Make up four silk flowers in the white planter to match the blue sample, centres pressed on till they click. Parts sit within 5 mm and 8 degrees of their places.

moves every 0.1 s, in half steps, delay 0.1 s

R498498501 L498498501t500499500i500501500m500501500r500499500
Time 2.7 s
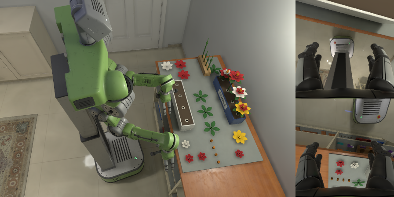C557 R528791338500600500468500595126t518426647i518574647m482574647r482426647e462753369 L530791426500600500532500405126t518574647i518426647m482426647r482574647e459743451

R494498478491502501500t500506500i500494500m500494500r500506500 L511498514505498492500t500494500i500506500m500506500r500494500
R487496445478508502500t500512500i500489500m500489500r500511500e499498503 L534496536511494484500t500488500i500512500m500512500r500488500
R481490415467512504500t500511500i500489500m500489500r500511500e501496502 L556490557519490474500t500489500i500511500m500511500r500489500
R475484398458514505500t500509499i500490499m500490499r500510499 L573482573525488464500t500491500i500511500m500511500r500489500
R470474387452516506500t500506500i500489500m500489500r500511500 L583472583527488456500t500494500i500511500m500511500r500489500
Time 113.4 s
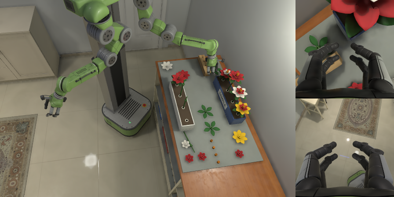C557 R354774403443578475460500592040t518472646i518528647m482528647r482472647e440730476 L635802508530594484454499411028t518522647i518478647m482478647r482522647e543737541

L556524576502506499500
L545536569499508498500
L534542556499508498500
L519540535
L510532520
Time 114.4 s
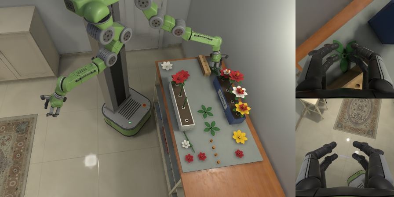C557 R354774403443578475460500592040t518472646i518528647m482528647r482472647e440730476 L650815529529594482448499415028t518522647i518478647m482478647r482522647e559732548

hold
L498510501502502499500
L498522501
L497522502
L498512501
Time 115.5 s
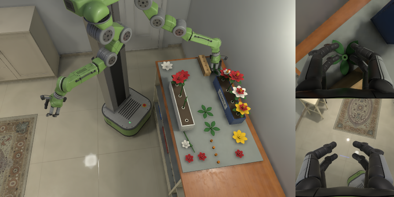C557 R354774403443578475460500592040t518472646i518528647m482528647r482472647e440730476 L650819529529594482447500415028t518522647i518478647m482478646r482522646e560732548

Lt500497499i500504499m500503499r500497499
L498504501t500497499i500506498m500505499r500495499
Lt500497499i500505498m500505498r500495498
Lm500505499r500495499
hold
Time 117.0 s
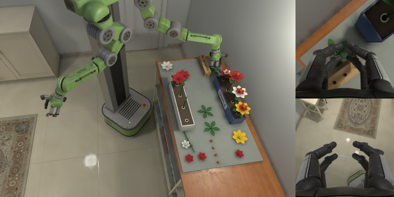C557 R354774403443578475460500592040t518472646i518528647m482528647r482472647e440730476 L643804520530594482447501415008t518512646i518488646m482487646r482512646e551735546

L451506439t500497499i500504499m500503499r500496499
L451508439t500500501i500500501m500500501r500500501
L450508441t500499500i500502500m500502500r500498500
L452508440t500498499i500503499m500504499r500497499
L452508438t499500500i500499500m500501500r500500501
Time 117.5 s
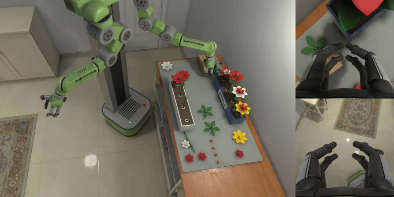C557 R354774403443578475460500592040t518472646i518528647m482528647r482472647e440730476 L631807504529594483447501415004t519510646i518490646m482490646r482510646e540739541

L456508436t500501501m500499501r500501501
L459510436i500498501m500498501
L464512433
L467514431
L473514430
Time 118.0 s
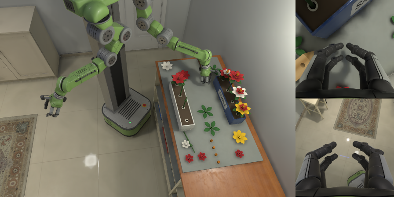C557 R354774403443578475460500592040t518472646i518528647m482528647r482472647e440730476 L620810486529594483447501415005t519511647i518489646m482490647r482510647e535740535

L479516431
L484522439
L488530449
L492532472
L495528491
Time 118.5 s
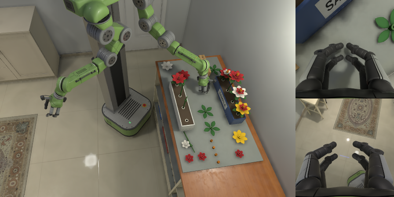C557 R354774403443578475460500592040t518472646i518528647m482528647r482472647e440730476 L615816470529594483447501415005t519511647i518489646m482490647r482510647e537739526

L498516501
L499504503
hold
hold
L499480503
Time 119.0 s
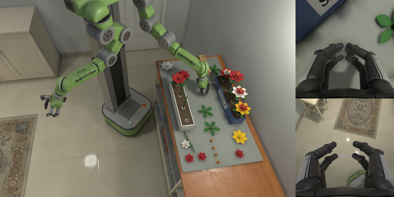C557 R354774403443578475460500592040t518472646i518528647m482528647r482472647e440730476 L615819470529594482447500415005t519511647i518489646m482490647r482510647e537740525

L499462503
L498442501
L498432501
L498430501
L499436503
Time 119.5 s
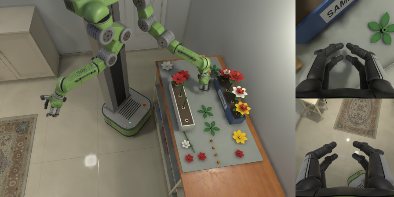C557 R354774403443578475460500592040t518472646i518528647m482528647r482472647e440730476 L615807470530594482447500415005t519511647i518489646m482490647r482510647e535738527

L499448503
L501462502
L500482500
hold
L499498503
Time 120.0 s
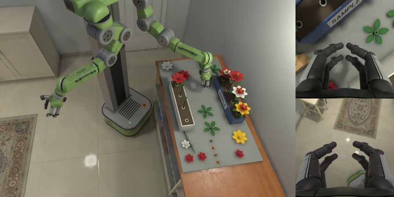C557 R354774403443578475460500592040t518472646i518528647m482528647r482472647e440730476 L615797470529594482447500415005t519511647i518489646m482489647r482510647e535735527

hold
L499498506t500502500i500498500m500497500r500503500
L506502522500502500500t500508500i500492500m500492500r500509500
L517504543t500511500i500489500m500489500r500511500e503512520
L526506566500502500500e503514528
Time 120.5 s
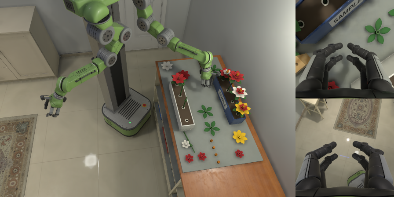C557 R354774403443578475460500592040t518472646i518528647m482528647r482472647e440730476 L616797473529594482447500416014t519516647i518485646m482485647r482515647e535735528

L532508583500502500500e506512534
L539510594500504500500e510506536
L542510596e515504536
Re500498500 L546510594500502500500e520504532
L549512592500502500500
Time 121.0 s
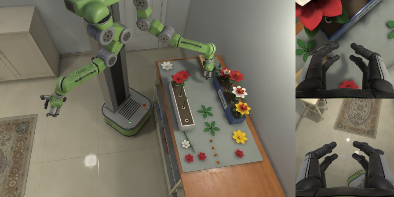C557 R354774403443578475460500592040t518472646i518528647m482528647r482472647e440731476 L626800495528594481444500417028t519522647i518478646m482478647r482522647e537737536

L553512590
L553514587502502499500
L557516585502504499500
L556522580499504498500
L550532570499506498500
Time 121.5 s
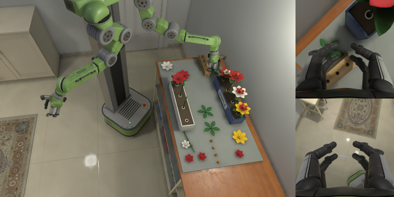C557 R354774403443578475460500592040t518472646i518528647m482528647r482472647e440731476 L641804518527594480442500419028t519522647i518478646m482478647r482522647e547736544

L543542558502506499500
L528542539502504499500
L514534519
L503520505
hold
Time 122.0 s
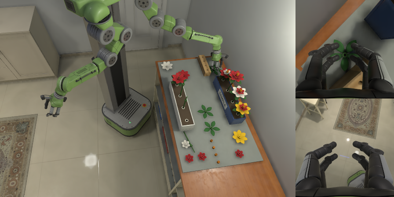C557 R354774403443578475460500592040t518472646i518528647m482528647r482472647e440731476 L650814529526594479439500421028t519522647i518478646m482478647r482522647e560732549

hold
L496498500
L498500501
L499512498
L498522497
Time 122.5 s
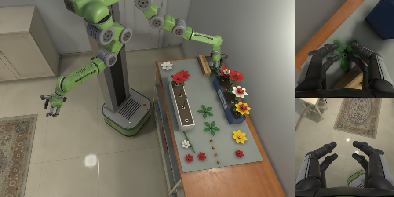C557 R354774403443578475460500592040t518472646i518528647m482528647r482472647e440731476 L650815529527594479439500421028t519522647i518478646m482478647r482522647e560732549

L496522498
L498512501
hold
hold
L496502500r500501500
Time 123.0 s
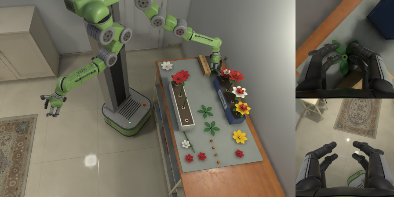C557 R354774403443578475460500592040t518472646i518528647m482528647r482472647e440731476 L650819529527594480439500421028t519522647i518478646m482479646r482521646e561732548

hold
Lt500496499i500502500m500502500r500498500
Lt500491499i500508500m500508500r500492500
L498504501t500496500i500503500m500503500r500497500
L498504501t500497499i500505499m500504499r500495499
Lt500497499i500505498m500504499r500496499
hold
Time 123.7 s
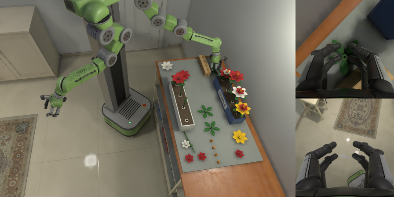C557 R354774403443578475460500592040t518472646i518528647m482528647r482472647e440731476 L650819529527594480439500421017t519516646i518483646m482484646r482516646e562732548

hold
Li500501500
L497500499
L496486500
L497468502
L501446509
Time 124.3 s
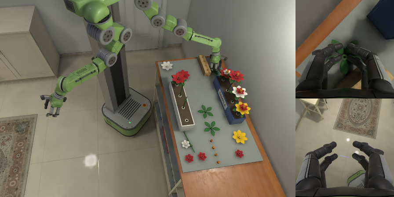C557 R354774403443578475460500592040t518472646i518528647m482528647r482472647e440731476 L650819529527594480439500421009t519513645i518487645m482485646r482515646e561732548

L500436512t500499500i500501500m500502499r500498499
L486444492m500502500r500498500
L468460468t500498502i500501502m500501502r500498502
L456482447i500501502m500501502r500499502
L452496440t500500501i500500501m500501500r500499500
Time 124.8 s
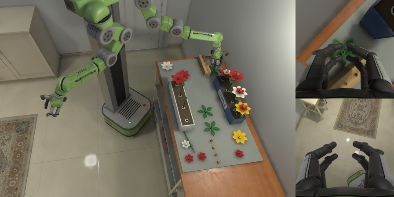C557 R354774403443578475460500592040t518472646i518528647m482528647r482472647e440731476 L647806527527594480439500421008t519512646i518488645m482488646r482512646e554733548

L451506439t500496498i500506498m500506498r500494498
L451508439t500500499i500501500m500501500r500499500
L451508439r500501501e462522481
L451508439
L453508439t500500501
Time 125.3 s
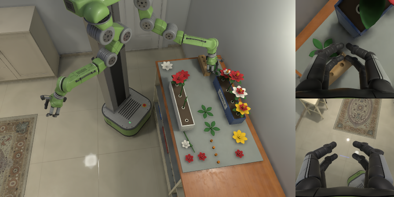C557 R354774403443578475460500592040t518472646i518528647m482528647r482472647e440731476 L634806511527594480439501421004t519510646i518490646m482491646r482509646e543738543

L453510439
L454510437
L454510437
L455510438
L457512437
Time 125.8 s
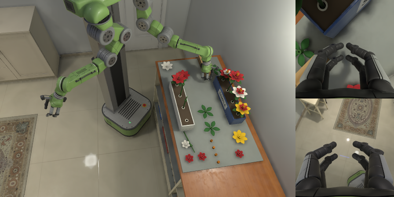C557 R354774403443578475460500592040t518472646i518528647m482528647r482472647e440731476 L622809494527594480439501421005t519510647i518490647m482490646r482510647e535741538

L457512437
L460514438
L464522445
L470528455
L482530474
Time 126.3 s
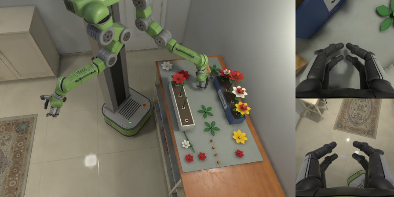C557 R354774403443578475460500592040t518472646i518528647m482528647r482472647e440731476 L612814477527594480439501421005t519510647i518490647m482490646r482510647e531742532

L493528493
L498516501
L499504503
hold
hold
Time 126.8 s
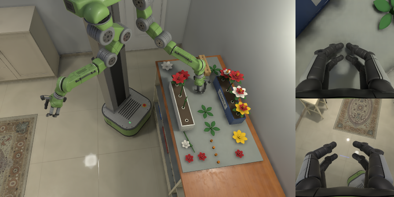C557 R354774403443578475460500592040t518472646i518528647m482528647r482472647e440731476 L609819474527594480439500421005t519510647i518490647m482490646r482510647e531743530

L498480501
L498462501
L498444501
L499434503
L499430503
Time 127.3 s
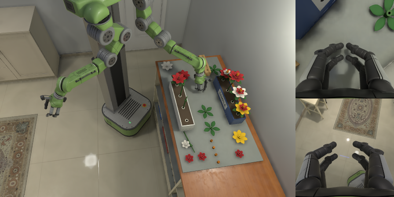C557 R354774403443578475460500592040t518472646i518528647m482528647r482472647e440731476 L609814474527594479439500421005t519510647i518490647m482490646r482510647e530741531

L499434503
L500448500
L500462500
Re500498500 L499482503e502502499
hold
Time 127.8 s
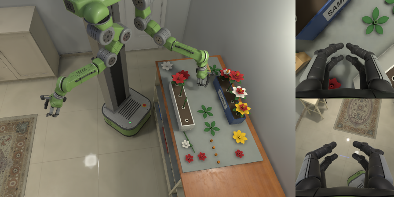C557 R354774403443578475460500592040t518472646i518528647m482528647r482472647e440731476 L609797474527594479439500421005t519510647i518490647m482490646r482510647e529737532

L499498503
hold
hold
hold
L511502519t500505500i500495500m500495500r500505500
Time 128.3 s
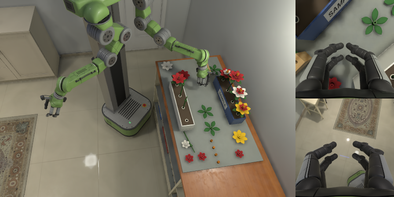C557 R354774403443578475460500592040t518472646i518528647m482528647r482472647e440731476 L609797474527594480439500421005t519510647i518490647m482490646r482510647e530738532

L527506540t500511500i500489500m500489500r500511500
L540508562t500511500i500489500m500489500r500511500
L548510574
L555510581
L558512587500498500500r500501500
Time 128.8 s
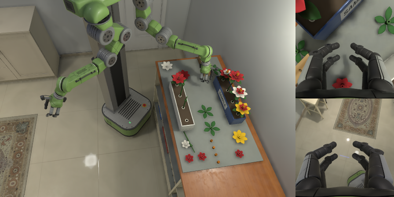C557 R354774403443578475460500592040t518472646i518528647m482528647r482472647e440731476 L617798485527594479439500421026t519521647i518479647m482479646r482521647e533738535

L559510586
L558510584
L562508582
L562510582
L562514582501498497500
